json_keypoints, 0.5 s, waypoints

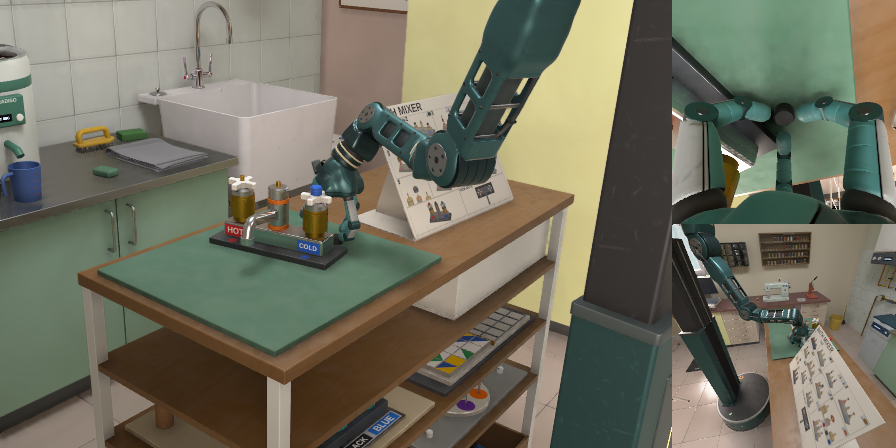R 528 -91 26, 0 0 -100, -73 -69 0, 34, tips 0 -25 136, 21 12 137, -22 13 136. Base. Camera -417 900 568, 65 -68 -35, -71 -70 4
{"arm": {"points": [528.1, -91.5, 145.5, 547.4, -72.8, 25.5, 508.3, -109.6, 25.5], "thumb": [0.0, -25.5, 136.5], "index": [21.4, 12.4, 136.6], "middle": [-21.8, 12.6, 136.3]}, "base": [0.0, 0.0, 0.000]}

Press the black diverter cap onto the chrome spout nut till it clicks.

{"arm": {"points": [527.4, -90.7, 135.5, 545.8, -74.5, 15.5, 509.9, -107.9, 15.5], "thumb": [0.0, -22.1, 136.4], "index": [19.4, 10.9, 136.1], "middle": [-19.9, 11.1, 135.8]}}
